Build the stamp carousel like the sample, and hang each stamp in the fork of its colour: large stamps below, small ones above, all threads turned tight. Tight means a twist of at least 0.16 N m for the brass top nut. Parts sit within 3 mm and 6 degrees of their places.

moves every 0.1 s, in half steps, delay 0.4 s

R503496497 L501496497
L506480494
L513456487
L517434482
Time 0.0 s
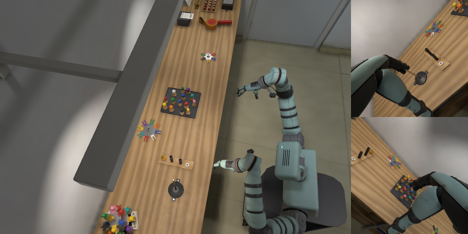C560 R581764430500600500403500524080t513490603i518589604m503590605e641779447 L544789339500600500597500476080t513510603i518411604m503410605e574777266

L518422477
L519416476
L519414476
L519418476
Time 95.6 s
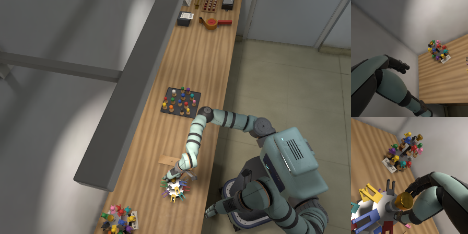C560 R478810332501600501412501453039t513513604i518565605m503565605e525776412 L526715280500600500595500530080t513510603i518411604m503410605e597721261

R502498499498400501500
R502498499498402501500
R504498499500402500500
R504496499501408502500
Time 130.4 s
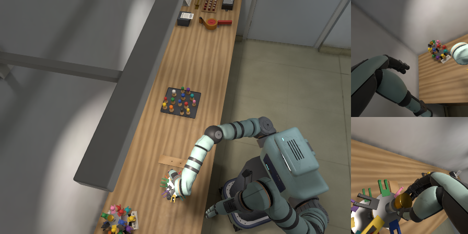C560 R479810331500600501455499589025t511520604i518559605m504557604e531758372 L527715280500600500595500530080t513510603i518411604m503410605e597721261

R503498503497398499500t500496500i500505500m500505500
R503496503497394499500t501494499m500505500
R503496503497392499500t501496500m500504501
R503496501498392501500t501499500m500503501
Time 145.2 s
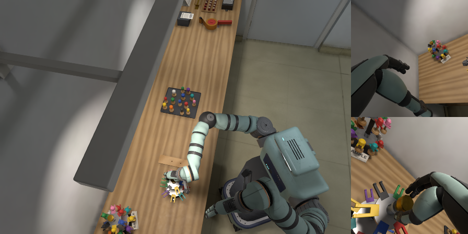C560 R478810331500600500404500528040t512513604i518565605m503566605e526763395 L526715280500600500595500530080t513510603i518411604m503410605e597721261

R502498499
hold
R502498499
hold
hold
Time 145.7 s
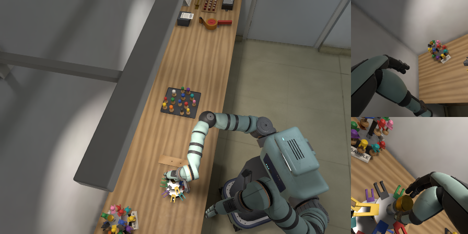C560 R478810331500600500404501527040t512513604i518565605m503566605e526764396 L526715280500600500595500530080t513510603i518411604m503410605e597721261

Rt500503500i500497500m500497500
Rt500505500i500495500m500495500
Ri500495500m500495500
Rt500504500i500495500m500495500
Rt500504500i500495500m500495500
Rt500499500i500495500m500495500
Ri500495500m500495500
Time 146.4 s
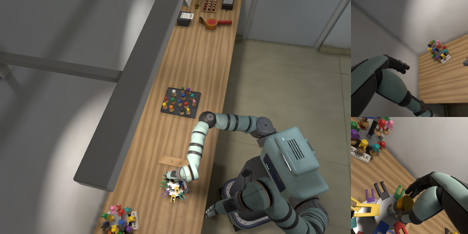C560 R477810330500600500404501527036t512515604i518563605m503563605e526764395 L526715280500600500595500530080t513510603i518411604m503410605e597721261

Rt500502500i500499500m500499500
Rt501512498i500495498m500497499
Rt502521495i500489496m500495497
Rt502525493i499485495m500492497
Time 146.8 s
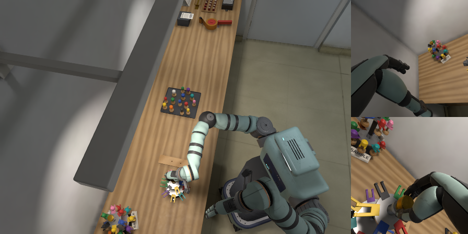C560 R478810330500600500404500527028t512517605i518557605m503558605e526764395 L526715280500600500595500530080t513510603i518411604m503410605e597721261

hold
Rt502524492i499485495m501491497
hold
hold
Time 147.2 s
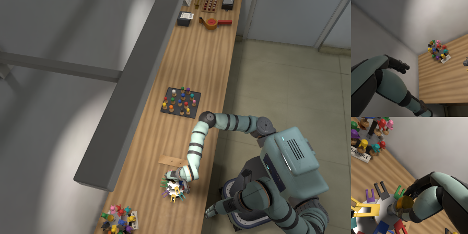C560 R477811330500600500404501527025t513519604i518555605m503557605e526764395 L526715280500600500595500530080t513510603i518411604m503410605e597721261

hold
R503496501500504500500
R504496501500528500500t501517496i499490497m500493498
R504498501500554500500
R504498501502560499500t503519495i499488496m500492497
R505496503502556499500t506522494i499487496m500490497
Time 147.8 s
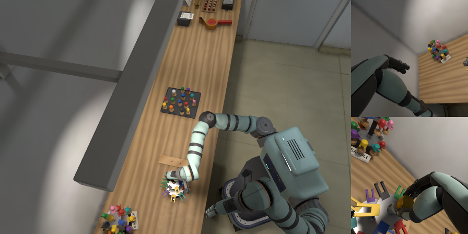C560 R478811330500600499404501527023t513520604i518555605m504557605e526764395 L526715280500600500595500530080t513510603i518411604m503410605e597721261

R508496504501546502500t508524493i498486495m500488496
R508496506501538502500m500487495
R509496508500530500500t504520493
R511496507500522500500t501518493m500486494
